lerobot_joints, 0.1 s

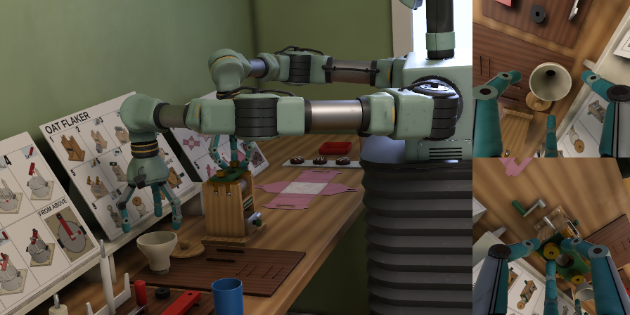R joints 96 9 -83 78 -128 122 104, 536 3 182, 0 0 -100, -23 97 0, 39, tips 0 -29 146, 23 13 146, -24 13 146. L joints 98 30 -101 52 -114 107 28, 645 305 134, 0 0 -100, 76 65 0, 106, tips 0 62 147, 53 -31 147, -52 -30 147. Torso joints 373. Base. Camera 17 1798 670, 27 -93 -25, -96 -25 -9
{"right_j1.pos": 95.9, "right_j2.pos": 8.9, "right_j3.pos": -83.5, "right_j4.pos": 77.7, "right_j5.pos": -128.4, "right_j6.pos": 122.1, "right_j7.pos": 104.2, "right_grip.pos": 28, "right_thumb_x.pos": 0.0, "right_thumb_y.pos": -28.7, "right_thumb_z.pos": 145.9, "right_index_x.pos": 22.6, "right_index_y.pos": 13.5, "right_index_z.pos": 145.5, "right_middle_x.pos": -24.4, "right_middle_y.pos": 13.2, "right_middle_z.pos": 145.7, "left_j1.pos": 97.8, "left_j2.pos": 30.4, "left_j3.pos": -101.2, "left_j4.pos": 52.2, "left_j5.pos": -114.2, "left_j6.pos": 106.8, "left_j7.pos": 27.5, "left_grip.pos": 75, "left_thumb_x.pos": 0.0, "left_thumb_y.pos": 61.8, "left_thumb_z.pos": 147.2, "left_index_x.pos": 52.8, "left_index_y.pos": -30.6, "left_index_z.pos": 147.1, "left_middle_x.pos": -52.4, "left_middle_y.pos": -30.1, "left_middle_z.pos": 146.8, "t1.pos": 373.4, "forward.pos": 0.0, "left.pos": 0.0, "turn_left.pos": 0.0}

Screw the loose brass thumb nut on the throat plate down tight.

{"right_j1.pos": 98.6, "right_j2.pos": 9.2, "right_j3.pos": -88.0, "right_j4.pos": 77.9, "right_j5.pos": -122.0, "right_j6.pos": 116.7, "right_j7.pos": 71.1, "right_grip.pos": 29, "right_thumb_x.pos": 0.0, "right_thumb_y.pos": -28.8, "right_thumb_z.pos": 146.5, "right_index_x.pos": 24.0, "right_index_y.pos": 14.6, "right_index_z.pos": 145.7, "right_middle_x.pos": -24.9, "right_middle_y.pos": 13.8, "right_middle_z.pos": 146.0, "left_j1.pos": 97.8, "left_j2.pos": 30.5, "left_j3.pos": -101.2, "left_j4.pos": 52.2, "left_j5.pos": -114.2, "left_j6.pos": 106.8, "left_j7.pos": 27.5, "left_grip.pos": 75, "left_thumb_x.pos": 0.0, "left_thumb_y.pos": 61.7, "left_thumb_z.pos": 147.2, "left_index_x.pos": 53.1, "left_index_y.pos": -30.9, "left_index_z.pos": 147.0, "left_middle_x.pos": -52.7, "left_middle_y.pos": -30.2, "left_middle_z.pos": 146.8, "t1.pos": 373.4, "forward.pos": -0.1, "left.pos": 0.0, "turn_left.pos": 0.0}
